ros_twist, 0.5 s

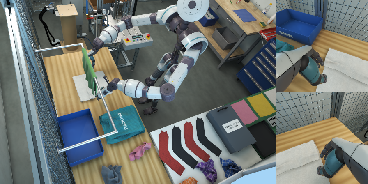R 794 -178 106, 0 60 -80, 75 -53 -39, 37, tips 21 29 153, 30 86 155, 6 86 154. L 793 136 102, 1 -60 -80, -74 -54 40, 36, tips 21 -30 153, 30 -86 155, 5 -87 154. Base. Camera 1120 1073 1669, -36 -44 -82, -91 38 19

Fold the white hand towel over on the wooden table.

right_twist: {linear: {x: -0.060, y: 0.019, z: -0.006}, angular: {x: -0.35, y: -0.18, z: 0.47}}
right_gripper: {position: 0.036}
right_thumb: {thumb_x: 0.000, thumb_y: 0.000, thumb_z: 0.000}
right_index: {index_x: 0.000, index_y: 0.000, index_z: 0.000}
right_middle: {middle_x: 0.000, middle_y: 0.000, middle_z: 0.000}
left_twist: {linear: {x: -0.060, y: -0.025, z: -0.003}, angular: {x: 0.35, y: -0.19, z: -0.47}}
left_gripper: {position: 0.037}
left_thumb: {thumb_x: 0.000, thumb_y: 0.000, thumb_z: 0.000}
left_index: {index_x: 0.000, index_y: 0.000, index_z: 0.000}
left_middle: {middle_x: 0.000, middle_y: 0.000, middle_z: 0.000}
cmd_vel: {linear: {x: 0.000, y: 0.000}, angular: {z: 0.000}}
